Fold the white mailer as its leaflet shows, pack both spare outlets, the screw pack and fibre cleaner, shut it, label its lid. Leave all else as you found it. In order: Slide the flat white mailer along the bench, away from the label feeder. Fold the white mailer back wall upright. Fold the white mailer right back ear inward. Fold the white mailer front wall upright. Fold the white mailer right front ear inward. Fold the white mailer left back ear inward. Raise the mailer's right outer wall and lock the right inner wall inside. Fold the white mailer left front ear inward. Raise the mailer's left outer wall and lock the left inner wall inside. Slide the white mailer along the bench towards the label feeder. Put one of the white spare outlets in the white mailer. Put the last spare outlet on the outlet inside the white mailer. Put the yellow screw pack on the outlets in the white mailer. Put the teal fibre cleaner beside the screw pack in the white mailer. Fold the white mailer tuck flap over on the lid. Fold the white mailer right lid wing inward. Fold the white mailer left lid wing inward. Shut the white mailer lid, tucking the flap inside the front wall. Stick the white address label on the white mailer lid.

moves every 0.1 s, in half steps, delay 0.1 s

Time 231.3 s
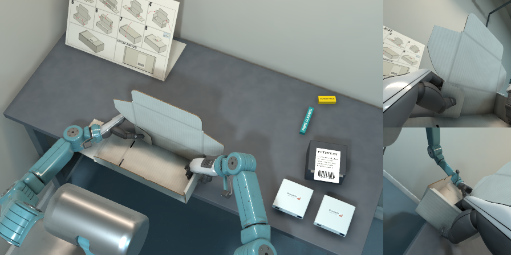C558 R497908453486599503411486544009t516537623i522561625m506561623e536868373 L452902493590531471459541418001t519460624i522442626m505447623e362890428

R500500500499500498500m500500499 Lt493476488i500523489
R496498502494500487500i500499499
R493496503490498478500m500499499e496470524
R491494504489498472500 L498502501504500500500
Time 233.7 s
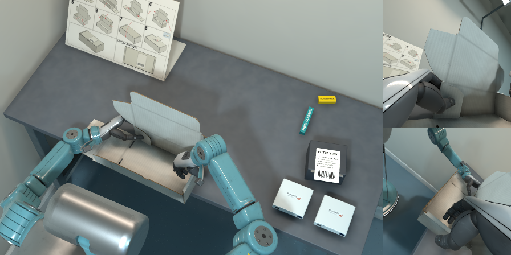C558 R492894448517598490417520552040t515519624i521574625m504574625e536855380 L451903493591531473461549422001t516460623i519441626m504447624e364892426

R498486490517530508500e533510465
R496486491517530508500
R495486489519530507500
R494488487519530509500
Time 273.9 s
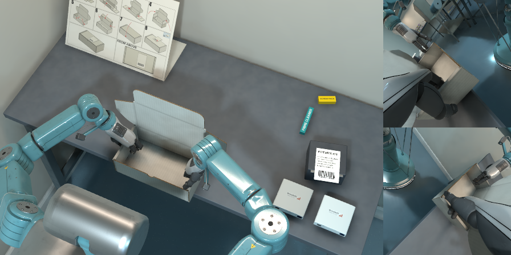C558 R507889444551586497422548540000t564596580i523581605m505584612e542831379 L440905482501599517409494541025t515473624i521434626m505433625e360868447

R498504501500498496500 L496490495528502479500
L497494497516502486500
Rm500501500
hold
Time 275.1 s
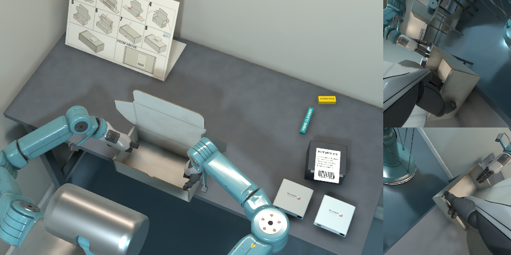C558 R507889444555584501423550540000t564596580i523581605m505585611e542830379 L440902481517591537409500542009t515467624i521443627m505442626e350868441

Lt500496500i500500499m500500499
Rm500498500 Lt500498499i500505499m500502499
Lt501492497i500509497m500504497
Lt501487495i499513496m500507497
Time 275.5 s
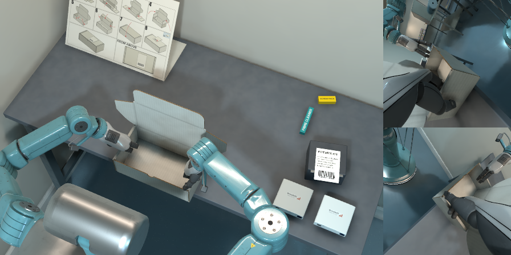C558 R507889444555584501423550540000t564596580i523581605m505585611e542830379 L439902481517591537409500542007t515465624i521443626m504443626e350868441

Lt501486495
hold
R504502500m501498500 L503500501
R517502508 L514500507
R532502516 L529500515
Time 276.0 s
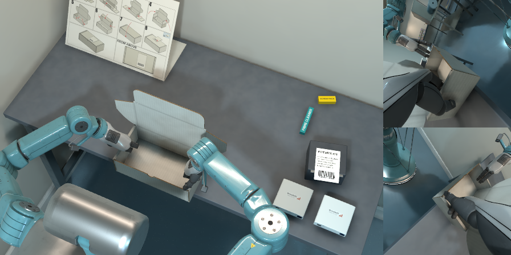C558 R507889444555584501423550539000t564596580i523581605m505585611e542830379 L440902481517591537409500542005t515464624i521445626m504444625e350868441

R549502526 L547500527
R564504535 L562500535
R570504538 L568500537
R570504538m499500501 L568500537
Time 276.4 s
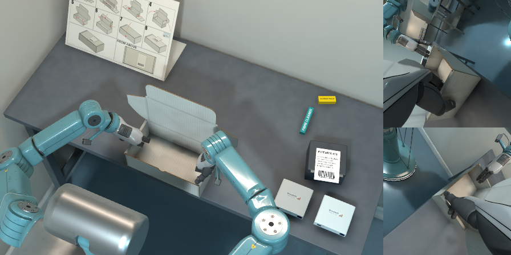C558 R518889450554584501423550540000t564596580i523581605m506583611e542831379 L451902487517591537409500542005t515464624i521445626m504444625e361870445

R570504538e486500513 L568500537
R570504538 L568500537
R570504538 L568500537
R568504537m500502500 L567500536
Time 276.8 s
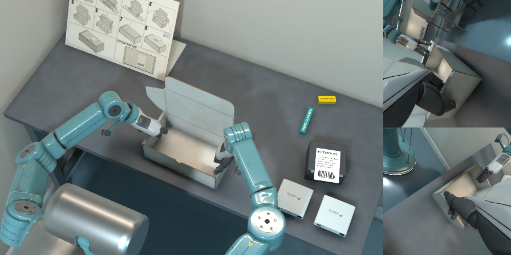C558 R532889458554584501423549539000t564596580i523581605m505582611e540832381 L465902495517592536409500542005t515465624i521446625m504444625e378870450

R556504532 L555500530
R539504524 L538500520t502489496i500507497m500504498
R521504512m500502500 L520500511t501496499i500502499m500501499
R509504505m500502501 Lt501500500i500499500m500499500
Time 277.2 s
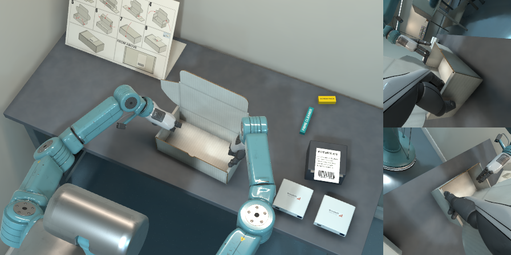C558 R543889464554584501423549539000t564596580i523581605m505583611e534833386 L475902501517592537409500542005t514466624i521446625m504445625e391867452

Rm500503501 Lt500501500i500498500m500498500
Lt500501500i500497500m500498500
Lt500501500i500497500m500497500
Lt500505499i500493500m500493500
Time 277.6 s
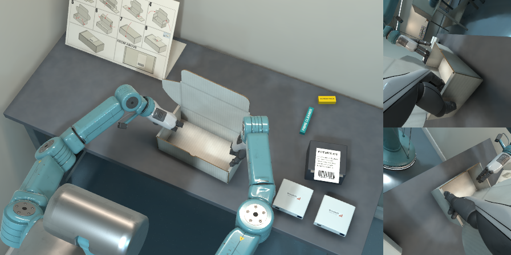C558 R543889464554584501423549540000t564596580i523581605m505583611e533833386 L475902501517591537409500542010t514468624i521444625m504442625e392867452

Lt501509499i500490500m500491500
Lt501507500
Lt500502500
R500500500
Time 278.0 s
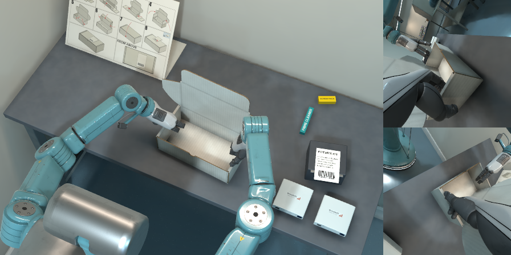C558 R543889464554584501423550540000t564596580i523581605m505584611e533833386 L475902501517591537409500542026t515475624i521435625m504434625e392867452

R501480493 Lt500498500
R501462484 L500496500
R503474454502502508500m500499500 L497476493
R503502424506506517500e592500416 L494454487
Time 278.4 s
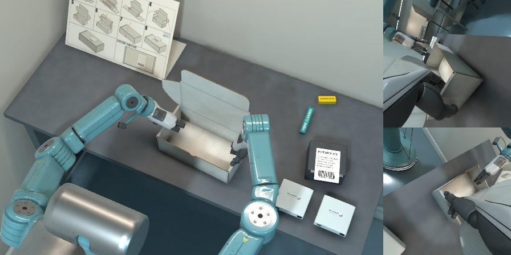C558 R543884461554584501423550540000t564596580i523581605m505585612e536831385 L475901501517591537409500542026t515474624i521433625m504433625e392867452

R504518403508508523500 L493432479
R502520398506506523500m500499499 L487418475500498500500
R503522400506506523500 L463432466494488501500
R503522400507508525500 L438458460486476502500
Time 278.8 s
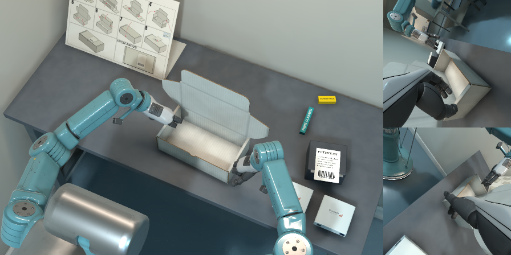C558 R544887444543590503419537545000t564596580i523581605m505584611e554833365 L473889497517591537409500542026t515474624i521433625m504433625e388864454

R503522400505508526500 L423472456482470504500
R504522402507506525500e534516386 L420474455481468502500
R504522402506506523500 L419476453479468503500e420490488
R504522402506508523500 L419476453479468503500
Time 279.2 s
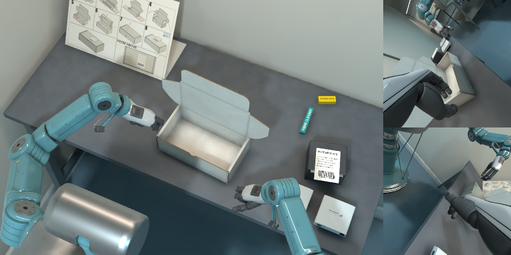C558 R544893421525597508416518551000t564596580i523581605m505584611e564838341 L456880487508596528402503520026t515474624i521433625m504433625e373864453

R505522401506508523500 L422474454479468503500
R505522405506506523500 L422474454480468505500
R502514437503504516500 L420474455482468504500
L424476458482470504500
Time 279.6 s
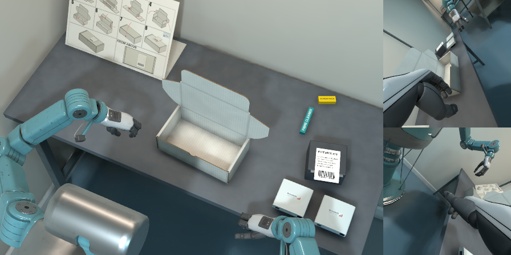C558 R544897400509599511417501556000t564596580i523581605m505584611e566840316 L439875476501599516400501496026t515474624i521433625m504433625e357860449

L451486474487480501500
L482496490494492501500
hold
L500500500
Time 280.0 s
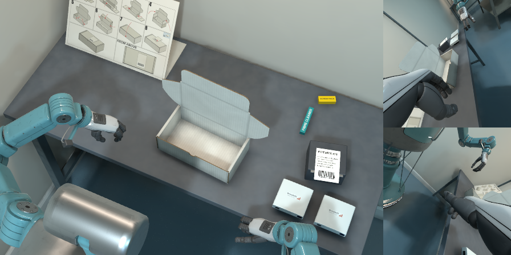C558 R544897400508599511417500556000t564596580i523581605m505584611e565840313 L430872471498600509401500484026t515474624i521433625m504433625e346855445

R500500500
hold
L501500502
R499500498 L499500503
hold
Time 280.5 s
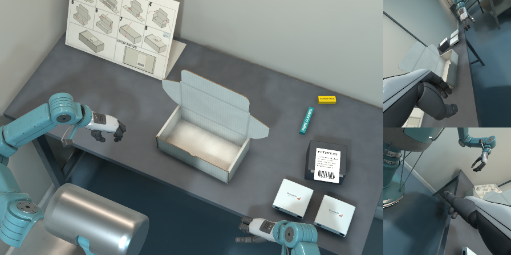C558 R544897400508599511417501556000t564596580i523581605m505584611e565840313 L430872471498600509401500484026t515474624i521433625m504433625e346855445

hold
hold
Rt502498501i500501501m500501500
Rt515480510i500511506m500506502
Rt516445527i499529508m500517502
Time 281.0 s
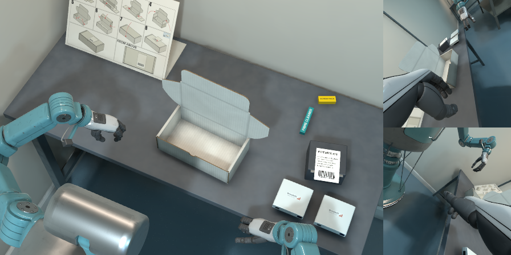C558 R544897399508599511417501556000t566595580i523581605m505584611e565840313 L430872471498600509401500484026t515474624i521433625m504433625e346855445

Rt494413535i498538503m500533501
Rt453398523i498533497m499532498
Rt440422505m499526496
Rt451453491i500510496m500516495
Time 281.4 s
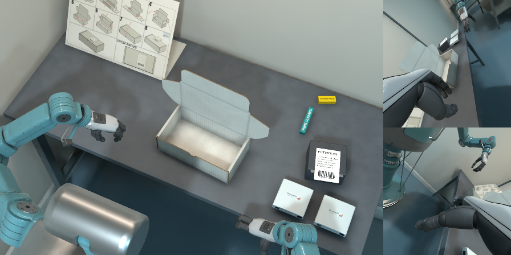C558 R544897399508599511417501556089t565513618i522619611m505615613e565840313 L430872471498600509401500484026t515474624i521433625m504433625e346855445

Rt476478489i500505498
hold
Rt495495495
Rt500499498m500499501
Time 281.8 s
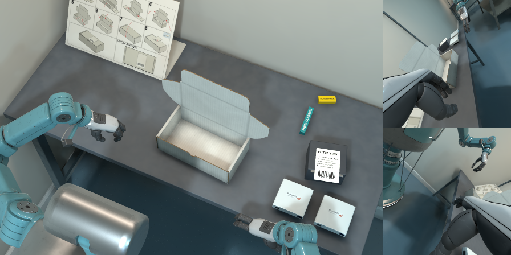C558 R544897399508599511417501556096t517465610i521629607m504630608e565840313 L430872471498600509401500484026t515474624i521433625m504433625e346855445

R501500502t500508506i500494505m500494505
R504500505t499513510i500488510m500488510
R506500504t499513508i500488509m500488509
Rt499505504i500499500m500500499
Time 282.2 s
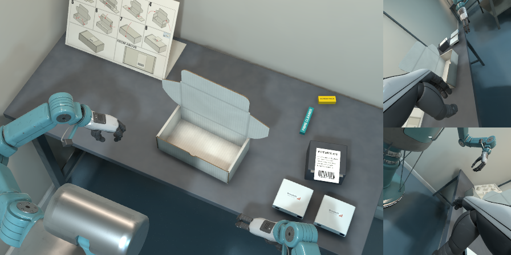C558 R544897400508599511417501556096t516473615i521622614m504622615e565840313 L430872471498600509401500484026t515474624i521433625m504433625e346855445

Rt500501500i500499500m500500499
Rt500496497i500496503m500496503
Rt500498498i500497503m500496504
Rt500501500i500496503m500496503
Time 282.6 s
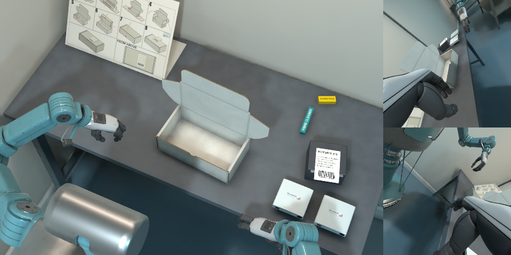C558 R545897400508599511417501556096t516475616i521618617m504619618e565840313 L430872471498600509401500484026t515474624i521433625m504433625e346855445

Rt500504502m500498501
Rt500504502 B504497503
Rt500506502i500495502m500497501 B513489509
Rt500499500i500500501m500499501 L503500501 B525480516
